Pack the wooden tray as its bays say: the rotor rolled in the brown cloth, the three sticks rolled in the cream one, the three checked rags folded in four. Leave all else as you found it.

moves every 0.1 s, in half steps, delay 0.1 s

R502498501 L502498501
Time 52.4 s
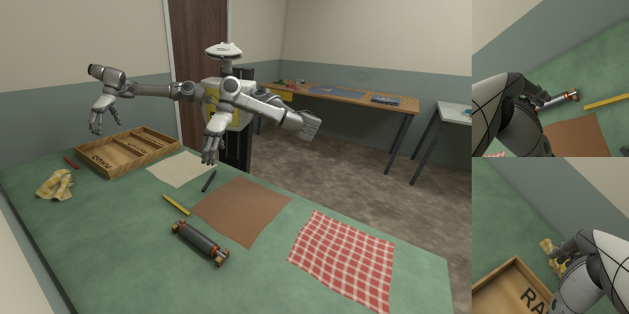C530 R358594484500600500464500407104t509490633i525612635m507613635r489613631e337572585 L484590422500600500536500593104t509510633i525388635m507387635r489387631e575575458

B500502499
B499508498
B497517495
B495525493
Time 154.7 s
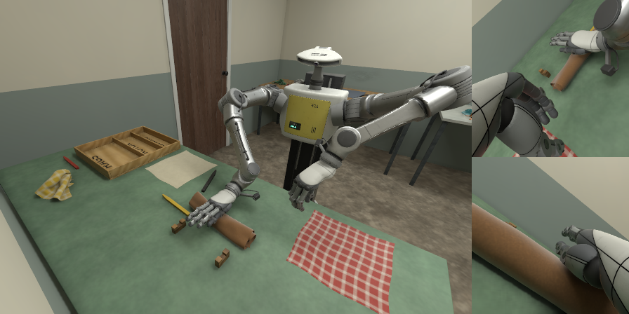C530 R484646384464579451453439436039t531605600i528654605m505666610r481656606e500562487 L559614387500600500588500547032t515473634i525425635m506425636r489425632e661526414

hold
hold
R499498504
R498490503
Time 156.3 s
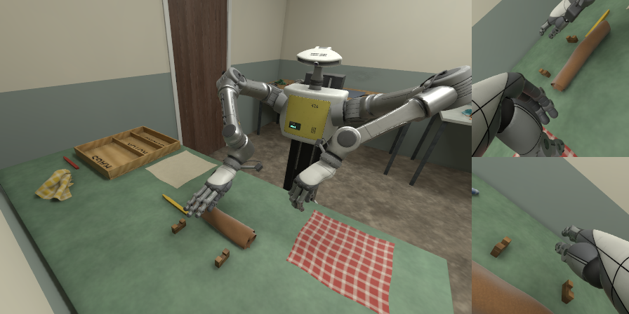C530 R488624387485597480442475423039t531605601i528654605m505666610r481656606e498542493 L559614387500600500588500547032t515473634i525425635m506425636r489425632e661526414

R508468506523500483500
R508472506522500481500
R504482505513500487500
hold
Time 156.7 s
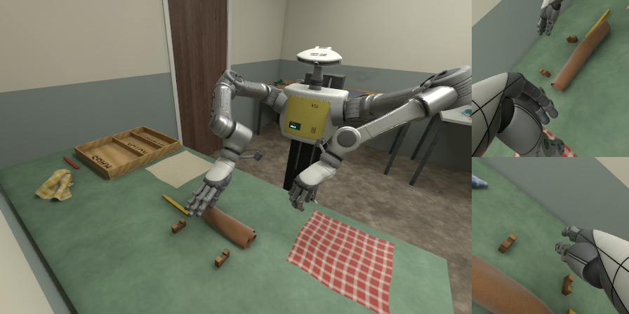C530 R491618388497600497440496420039t531605601i528654605m505666610r481656606e496544494 L559614387500600500588500547032t515473634i525425635m506425636r489425632e661526414

hold
hold
Rt499497503i500499502m500499500
Rt494477520i499491511m500494506r501498502
Rt487441534i498475522m501477517r503490510
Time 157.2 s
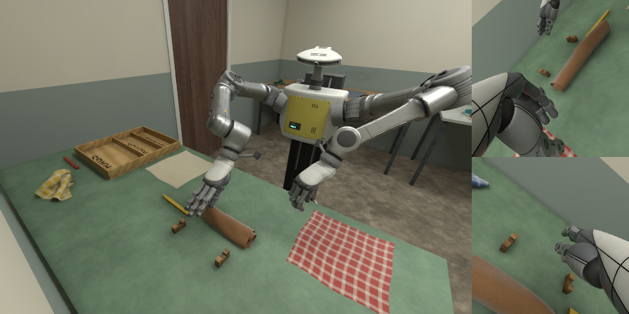C530 R491618388498600497440496420039t530604601i528654605m505665611r481656606e496545494 L559614387500600500588500547032t515473634i525425635m506425636r489425632e661526414

Rt482408529i497465525m501463521r505476519
Rt484411512i498475516m501464516r506469520
Ri499483507m501472507r505475513
Rt496474495r503484506
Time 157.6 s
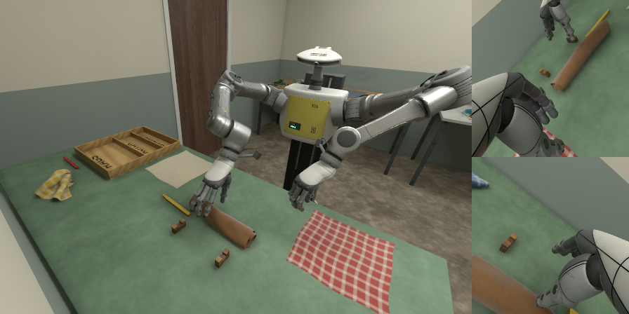C530 R491618388498600497440496420092t513516638i525620632m506628633r486632625e496545494 L559614387500600500588500547032t515473634i525425635m506425636r489425632e661526414

Rr501490503
Rm500498500
R502504504t500502500i500501499m500496500r500493501
R506514505503500500500t500507502i500502500m500498501r500495500
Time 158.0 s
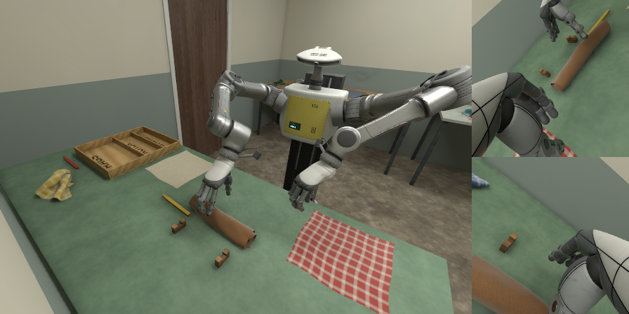C530 R491618388498600497440496420104t509490633i525608636m507613635r489614631e496545494 L559614387500600500588500547032t515473634i525425635m506425636r489425632e661526414

R508524506t501504501i500505499m500499501r500499500
R506526505501500498500t500503500i500501499m500496500r500498500
R506526505501500498500t500503500i500498500r500496500
R505524506501500498500t501503500i500495500m500496500
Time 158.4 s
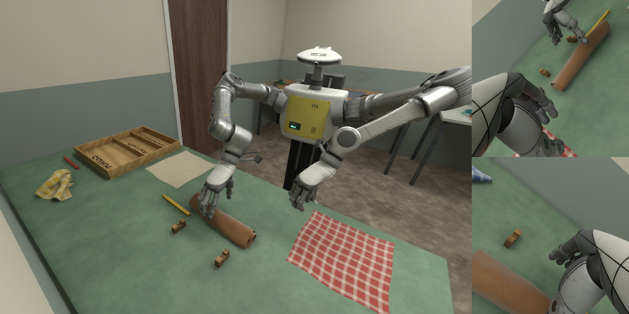C530 R492623388498600498440498420097t510496634i525608636m507610636r489610632e496547493 L559614387500600500588500547032t515473634i525425635m506425636r489425632e661526414

R504524505501500498500t501504500i500496498m500495500r500496500
R504524505501500498500m500495500r500496500
R502524504501500498500t501503500m500495500r500496500
R500524503t501503500i501502499m500495500r500496500
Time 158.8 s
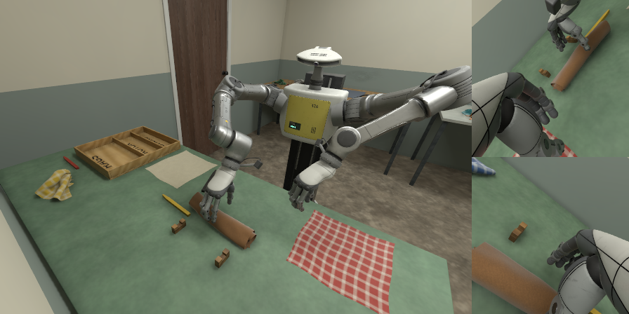C530 R493628389500600500440499420085t510500634i524599636m507603635r489604632e496550492 L559614387500600500588500547032t515473634i525425635m506425636r489425632e661526414

R500524503t501504500i501498500m500495500r500496500
R501522506t500506501i500495501m500499500r500496500
R501522506t500514500i499489500m500497499r500497500
R499522504t500500499i500498500m500498500e506516492
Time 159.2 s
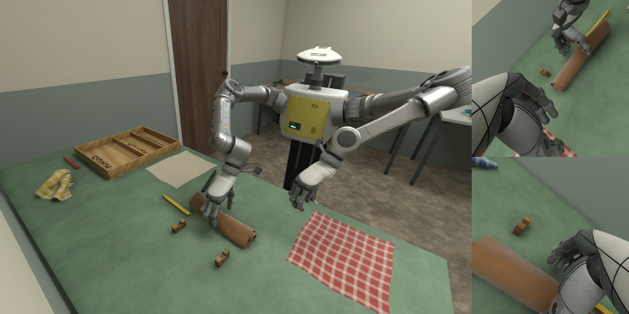C530 R493634389500600500440500420077t511505634i525598636m507598635r489599631e496553491 L559614387500600500588500547032t515473634i525425635m506425636r489425632e661526414

R500524503t499500499i500500499m500497500r500498500
R500522503t499495500i500503500
R500518503i500501500
Rt500498500
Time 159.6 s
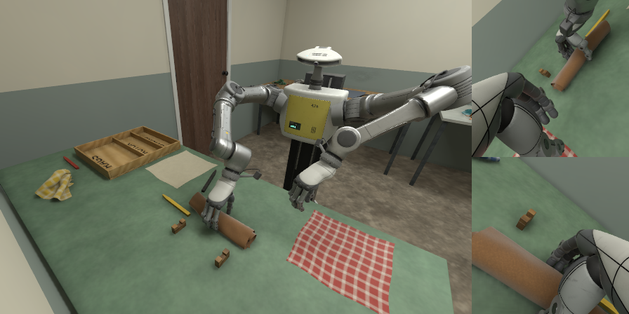C530 R493639389500600500440500420071t512508634i525595635m506595635r489597631e497555490 L559614387500600500588500547032t515473634i525425635m506425636r489425632e661526414

hold
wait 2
Rt500501500i500498500m500498500r500499500
Rt500503500m500499500r500497500
R501498506t500511500i500494500m500497500
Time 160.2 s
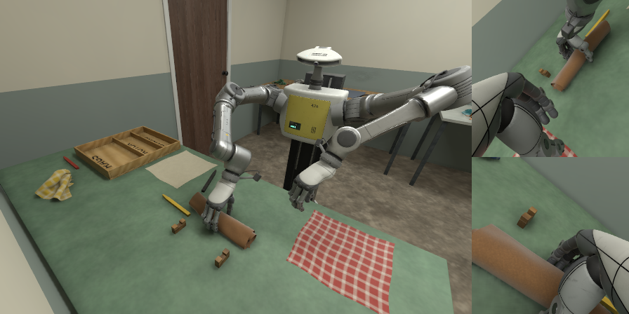C530 R493640389500600500440500420071t511507634i525594635m506594635r489596631e497556490 L559614387500600500588500547032t515473634i525425635m506425636r489425632e661526414

Rt500502500i500499500m500499500
hold
hold
Rt500500499i500499500r500497500
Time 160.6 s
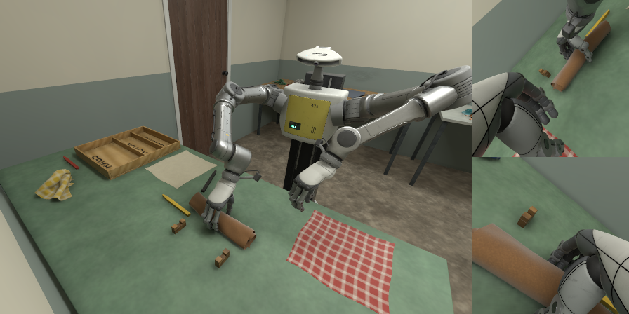C530 R493640389500600500440500420067t512510634i525593635m506593635r489593631e497556490 L559614387500600500588500547032t515473634i525425635m506425636r489425632e661526414

Rt500507500i500496500m500498500r500494500
Rt500501500i500499500m500499500r500499500
Rt500504500i500498500m500498500r500498500
Rt500511500i500494500m500496500r500496500
Rt500501500i500497500m500497500r500498500
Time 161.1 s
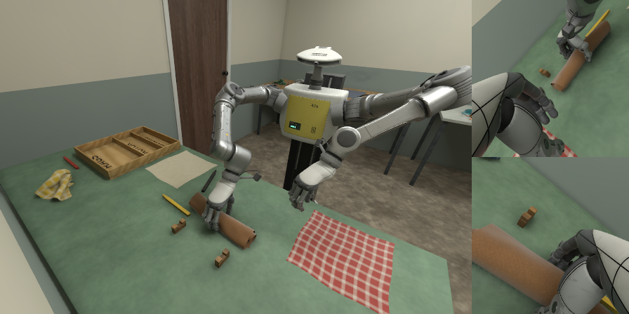C530 R493640389500600500440500420061t512513634i525590635m506591635r489590632e497556490 L559614387500600500588500547032t515473634i525425635m506425636r489425632e661526414

Rt500503500i500497500m500498500r499498500
Rt499495500i500501500m500499500r499501500
Rt500499500i500498500m500497500r500498500
R502498504t500503500m500499500r500495500
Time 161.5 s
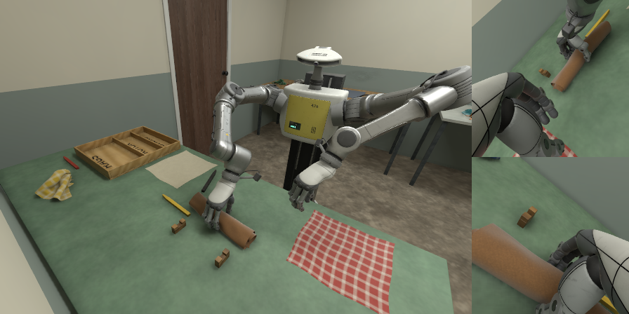C530 R493640389500600500440500420055t513516634i525587635m506588635r488587632e497556490 L559614387500600500588500547032t515473634i525425635m506425636r489425632e661526414

Rt501511499i500494500m500498500
Rt501516498i500491499m500496499r500496500
Rt501516497i500490499m500494499r500497500
Rt501516497i499491499m500494499r500496500
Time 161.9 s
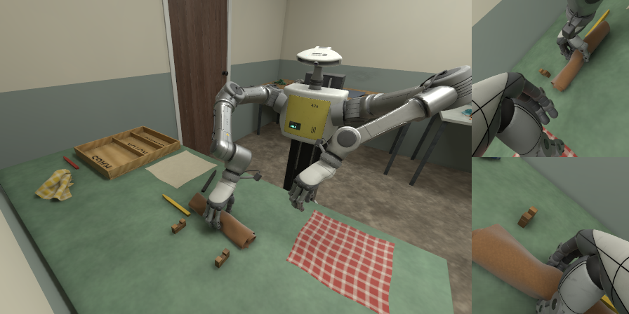C530 R494640389500600500440500420041t514524634i525579635m506584635r489582632e497555490 L559614387500600500588500547032t515473634i525425635m506425636r489425632e661526414

Rt501514497i499493499m500495500r500495500
Rt500509498i500494499r500496500
Rt500504500i500497500m500499501r500496500
R499496504t500506499i500496499m500499500
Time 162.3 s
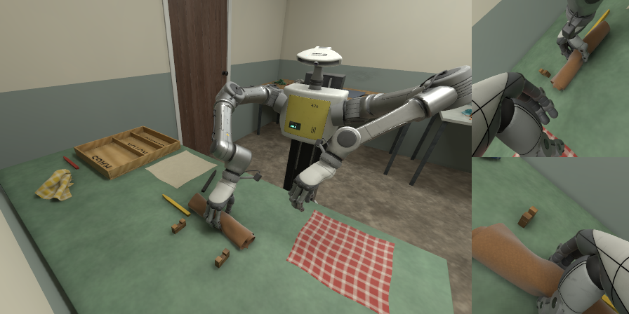C530 R493640389500600500440500420036t515527633i525578635m506579635r488578632e497556490 L559614387500600500588500547032t515473634i525425635m506425636r489425632e661526414

Rt501514497i499491498m500496499r500496499
Rt501516497r500496499
Rt501517496i499490498m500496499
Rt502527492i499484496m500493498
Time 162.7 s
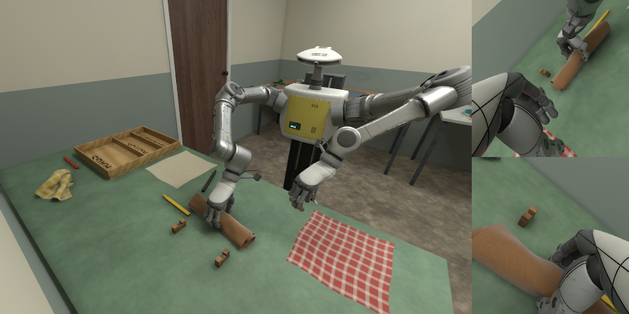C530 R493640389500600500440500420035t515526634i524578635m506579635r488577632e497555490 L559614387500600500588500547032t515473634i525425635m506425636r489425632e661526414

R501498506t503530490i499483496m500492498r500494498
Rt503530490i499482496
Rt503530490m500492498
Rt503529491r500495499
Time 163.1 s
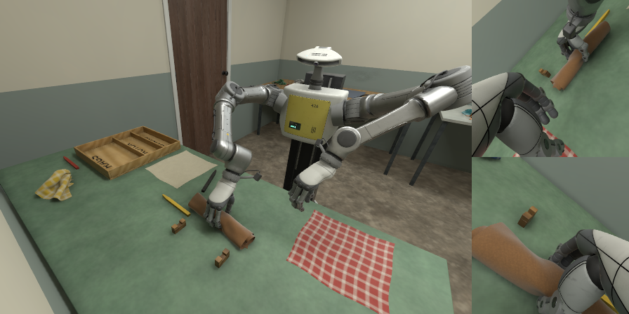C530 R494640389500600500440500420034t515528633i525578635m506578635r488578632e497555490 L559614387500600500588500547032t515473634i525425635m506425636r489425632e661526414

Rt503530490i498481495
Rt503530490m500491498
Rt503530490
Rt503530490
Rt503530490
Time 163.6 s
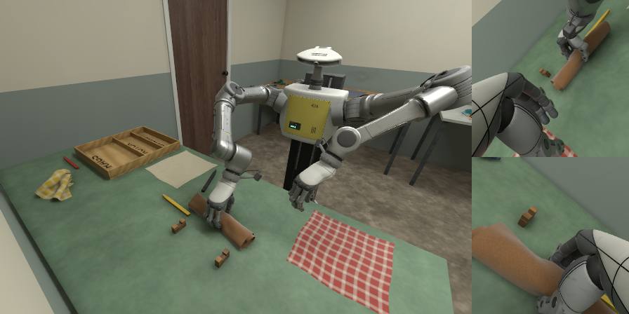C530 R494640389500600500440500420034t515528634i525578635m507578635r488578632e497555490 L559614387500600500588500547032t515473634i525425635m506425636r489425632e661526414

Rt503530490
Rt503530490
Rt503530490
Rt503530490
Rt503530490
Rt503530490
Rt503530490
Rt503530490
Rt503530490
Rt503530490
Rt503530490
R501496506t503530490
Rt503530490
Rt503530490
Rt503530490
Rt503530490
R500494503t503530490
R500490503t503530490
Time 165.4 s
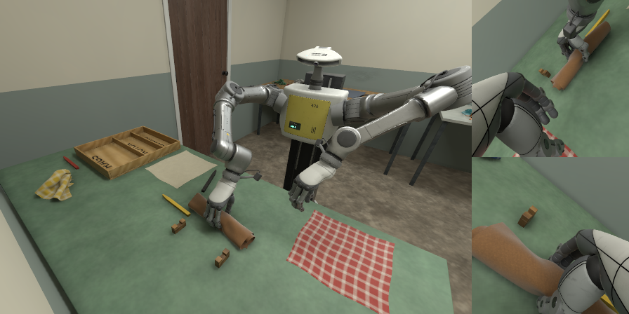C530 R494640390500600500440500420034t515528634i525578635m507578635r488578632e497555490 L559614387500600500588500547032t515473634i525425635m506425636r489425632e661526414

R499486504t503530490
R499482504t503531490
R502478504t503531490i499480495
R502472504t503531490m499491497
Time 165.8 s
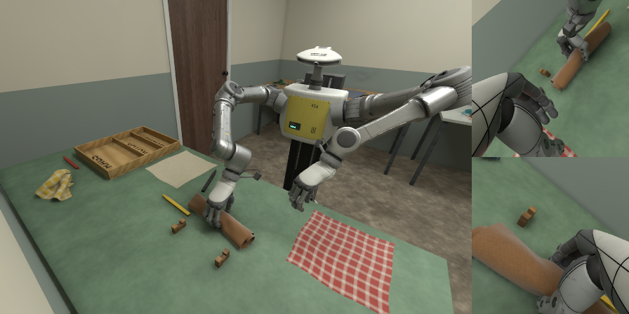C530 R493640390500600500440500420034t515527634i525578635m507578636r488578632e497554491 L559615387500600500588500547032t515473634i525425635m506425636r489425632e661526414

R502470504t503531490m499490497
R501468506t503532489
R501460506t503532489
R501458506t503532489
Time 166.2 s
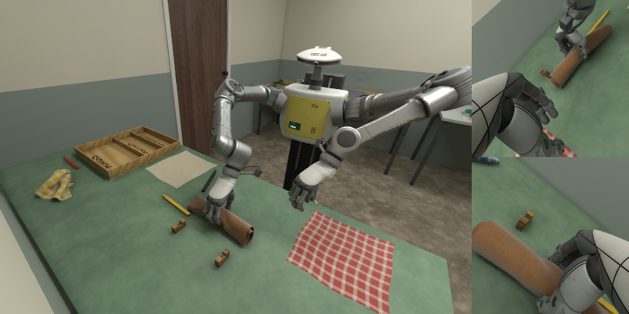C530 R494636390500600500440500420035t515527634i526578636m506578636r488578632e496552491 L559614387500600500588500547032t515473634i525425635m506425636r489425632e662526414

R502460507t503532489
R503464510t503532489i497479495m500489497r500495499
R500464510t504533489i497478494
R501472511t501516494i499488497m500494499r500497499
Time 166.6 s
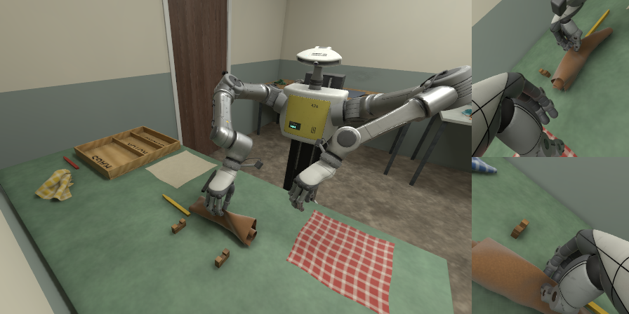C530 R494628391500600499440499420001t519549628i524564633m506569633r488573631e496548493 L559614387500600500588500547032t515473634i525425635m506425636r489425632e662526414

R500480510t499510496i499489496m500496499r500497500
R500476510t500511496i499488496m500496499
R500480507t500512495i498487495m500496499r500498500
R501484506t500512494i498486495r500497500 L501496506
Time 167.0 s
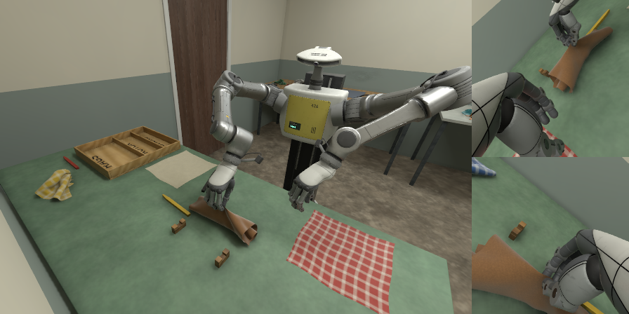C530 R494624392500600500440500420000t519551628i524564634m506564632r488570631e495545495 L559615387500600500588500547032t515473634i525425635m506425636r489425632e661526414

Rt500513494i498485495m500496500
Rt500514494i499485495r500498500
Rt501515493m500496499r500498500
Rt501516493i498484494m500495499r500498500
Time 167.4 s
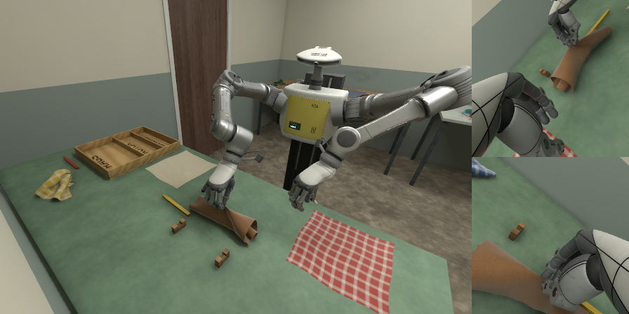C530 R494624392500600500440500420000t519551630i524564635m506563633r488567630e495544495 L559614387500600500588500547032t515473634i525425635m506425636r489425632e662526414

Rt501516492m500495498r500498500
Rt501516492i498483493m500495498r500498499
Rt501517492m500495498r500498499
Rt501517492r500498500
Rt501517491i497482493r500499500
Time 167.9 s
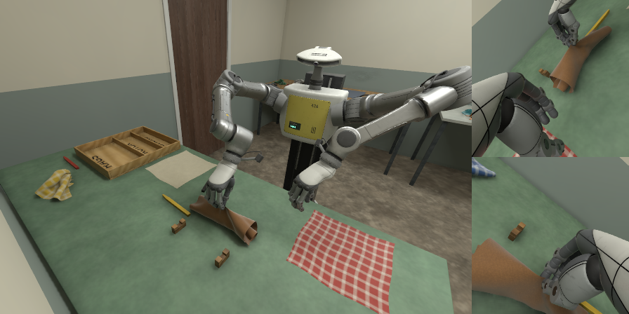C530 R494624392500600500440500420000t519551630i525563635m506560633r488564630e495544495 L559614387500600500588500547032t515473634i525425635m506425636r489425632e662526414

Rt501517491
Rt501517491m500496499r500499500
Rt501518491
Rt501518491i496482493
Rt501518491i496481493r500499500
Rt501518491
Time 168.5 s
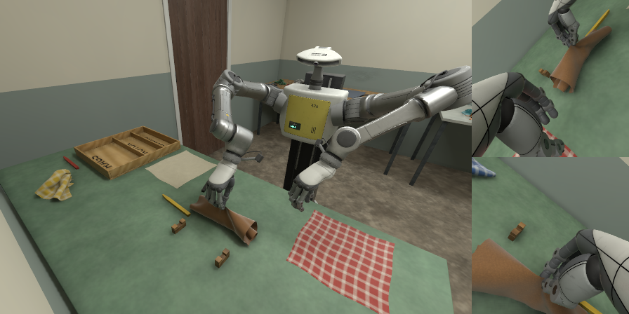C530 R494623392500600500440500420000t519552630i525563636m506557632r489562630e495544495 L559614387500600500588500547032t515473634i525425635m506425636r489425632e661526414

Rt501519491m500497499r500499500
Rt502520490i497481492r500499500
Rt502520490i497480492
Rt502520490m500497499r500499500
Rt502520490r500499500
Rt502521489r500499500
Rt502521489i496479491r500499500
R500498503t502521489r500499500
R502504504t502521489r500499500
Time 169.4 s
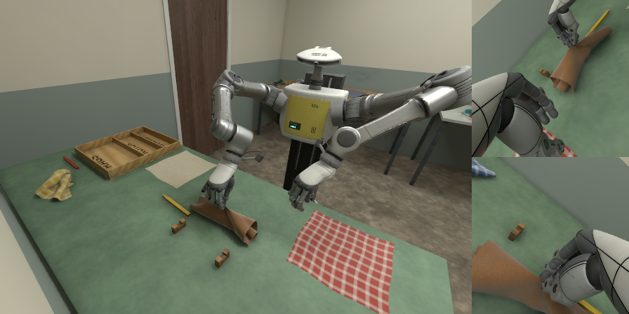C530 R494623392500600500440500420000t519552631i525563636m506554632r489559630e495544495 L559614387500600500588500547032t515473634i525425635m506425636r489425632e661526414

R502508504t502520489r500499500
R502512504t502520489r500499500
R502514504t502520489r500499500
R502516504t502520489r500499500
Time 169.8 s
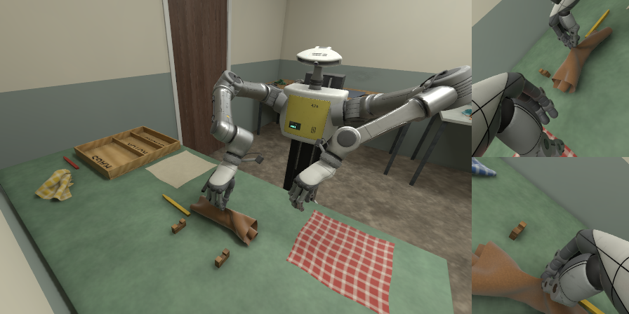C530 R494625392500600500440500420000t519552631i523563636m506555632r489558630e495545494 L559614387500600500588500547032t515473634i525425635m506425636r489425632e661526414

R502516504t502520489r500499500
R502514504t502520489r500499500
R500510503t502520489r500499500
R500506503t502520489r500499500
